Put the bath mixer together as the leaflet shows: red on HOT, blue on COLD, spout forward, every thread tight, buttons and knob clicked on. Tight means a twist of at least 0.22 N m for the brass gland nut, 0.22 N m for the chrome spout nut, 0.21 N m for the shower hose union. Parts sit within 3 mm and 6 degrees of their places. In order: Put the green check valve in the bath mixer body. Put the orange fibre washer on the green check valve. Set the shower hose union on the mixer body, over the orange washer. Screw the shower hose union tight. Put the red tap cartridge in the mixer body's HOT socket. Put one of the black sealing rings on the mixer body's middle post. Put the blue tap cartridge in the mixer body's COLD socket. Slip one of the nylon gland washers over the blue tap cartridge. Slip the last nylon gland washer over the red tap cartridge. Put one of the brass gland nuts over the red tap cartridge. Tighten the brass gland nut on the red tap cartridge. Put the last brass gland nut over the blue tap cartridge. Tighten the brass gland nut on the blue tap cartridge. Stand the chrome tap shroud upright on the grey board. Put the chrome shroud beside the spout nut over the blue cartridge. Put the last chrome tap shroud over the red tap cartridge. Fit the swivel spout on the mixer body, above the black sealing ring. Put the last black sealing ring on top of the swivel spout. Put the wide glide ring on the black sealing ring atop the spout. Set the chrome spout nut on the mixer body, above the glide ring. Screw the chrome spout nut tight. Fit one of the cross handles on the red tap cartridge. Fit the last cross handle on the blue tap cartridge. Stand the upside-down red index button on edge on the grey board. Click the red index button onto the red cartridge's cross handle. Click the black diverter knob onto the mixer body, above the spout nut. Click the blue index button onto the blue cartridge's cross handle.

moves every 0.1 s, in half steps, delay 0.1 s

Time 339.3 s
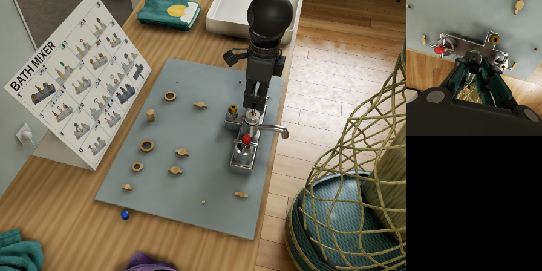C551 R535654406500600500526500597019e525503482

R503512501
R502510499
R500510500
R500512500
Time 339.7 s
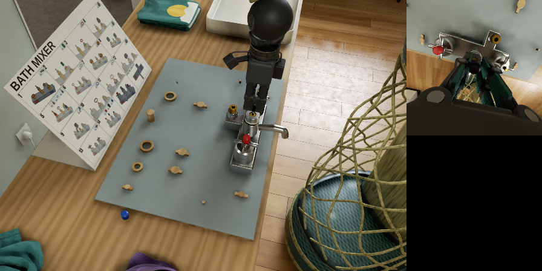C551 R535656406500600500526500597020e525504480

R500512500
R500510500
R502510499
R500510500
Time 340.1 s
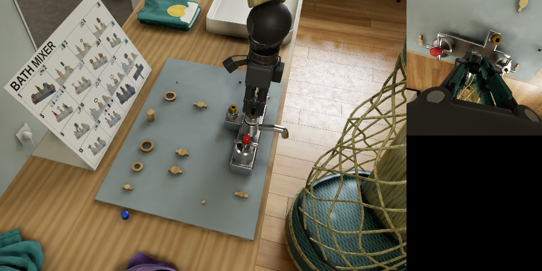C551 R535658406500600500526500597020e524506479

R500510500
R500514500
R500518500
R501520502
